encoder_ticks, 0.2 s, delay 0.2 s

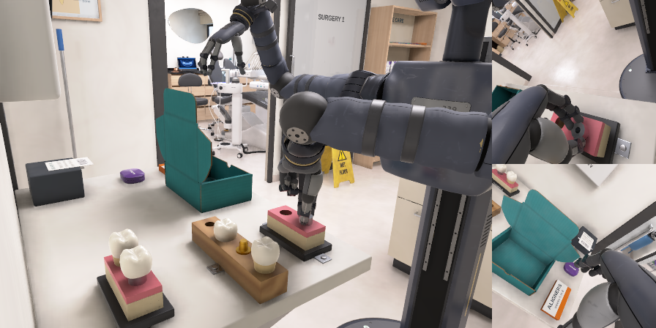R joints -58 84 113 108 96 -106 13, 338 -492 303, 0 0 -100, 100 0 0, 96, tips 15 -12 123, 21 106 124, 4 106 125, -13 107 122, -28 104 102. L joints 89 14 -87 78 124 -82 -75, 463 -47 70, 0 -1 -100, 73 68 -1, 15, tips 13 -32 123, 24 -63 125, 6 -61 124, -10 -43 56, -22 -42 51. Torso joints 602. Camera 912 347 346, -59 -75 -30, -79 61 2
1387,3004,3329,3279,3142,837,2199,96,15,-12,123,21,106,124,4,106,125,-13,107,122,-28,104,102,3064,2205,1061,2934,3464,1116,1195,15,13,-32,123,24,-63,125,6,-61,124,-10,-43,56,-22,-42,51,602

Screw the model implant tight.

1388,3004,3330,3280,3143,836,2200,96,15,-12,123,21,106,124,4,106,125,-13,107,122,-28,104,102,3067,2105,1059,2809,3471,925,941,1,14,-35,122,24,-61,124,6,-60,123,-10,-42,56,-21,-41,52,602
